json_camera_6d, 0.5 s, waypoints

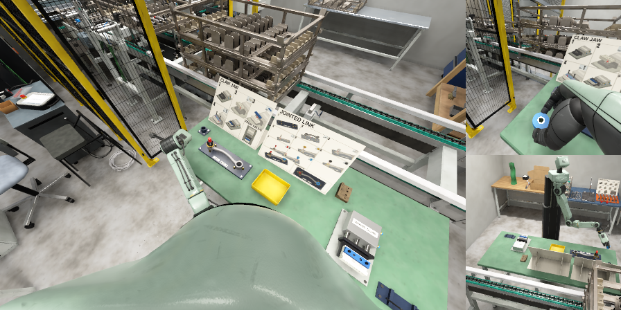R -316 -67 923, -43 33 84, 44 -74 51, 20, tips 19 29 148, 20 83 150, 8 54 76, -13 51 68. Base. Camera 1674, 0 -57 -82
{"arm": {"position": [-0.316, -0.067, 0.923], "rotation": [-0.787, -0.592, -0.173, 0.441, -0.736, 0.514], "gripper": 0.020, "thumb": [0.019, 0.029, 0.148], "index": [0.020, 0.083, 0.150], "middle": [0.008, 0.054, 0.076], "ring": [-0.013, 0.051, 0.068]}, "base": [0.000, 0.000, 0.000]}

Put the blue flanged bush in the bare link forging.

{"arm": {"position": [-0.274, -0.074, 0.884], "rotation": [-0.783, -0.598, -0.170, 0.451, -0.735, 0.507], "gripper": 0.005, "thumb": [0.020, 0.039, 0.146], "index": [0.021, 0.074, 0.148], "middle": [0.008, 0.055, 0.076], "ring": [-0.013, 0.052, 0.068]}, "base": [0.000, 0.000, 0.000]}
